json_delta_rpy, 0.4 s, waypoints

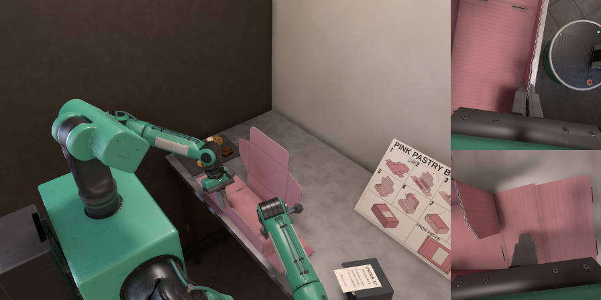R 548 23 30, 24 19 -95, -1 -98 -20, 0. L 484 245 55, -1 -34 -94, -100 1 1, 3. Base. Camera -17 -638 1083, 41 68 -61, 83 -55 -7

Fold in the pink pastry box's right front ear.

{"right": {"position": {"x": -67.5, "y": -43.4, "z": 3.4}, "rotation": {"roll": -1.3, "pitch": 9.7, "yaw": 1.8}}, "left": {"position": {"x": -2.0, "y": 1.2, "z": -7.9}, "rotation": {"roll": 0.5, "pitch": 0.9, "yaw": 0.5}, "grip": 0.00}, "base": {"forward": -0.1, "left": 0.0, "turn_left": 0.0}}
